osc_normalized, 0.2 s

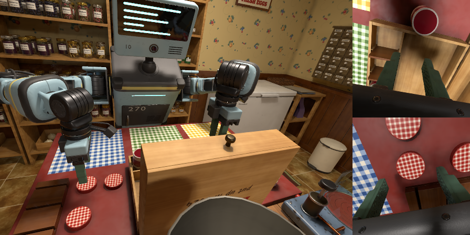R 542 -262 77, 0 0 -100, 100 1 0, 76. L 579 149 168, 1 -2 -100, 100 1 1, 36. Base. Camera 978 -168 468, -83 34 -45, 32 94 11

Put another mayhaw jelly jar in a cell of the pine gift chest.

[0.000, 0.000, 0.000, 0.000, 0.000, 0.000, -0.38, -0.003, -0.005, 0.002, 0.000, 0.000, 0.000, 0.35, 0.000, 0.000, 0.000]
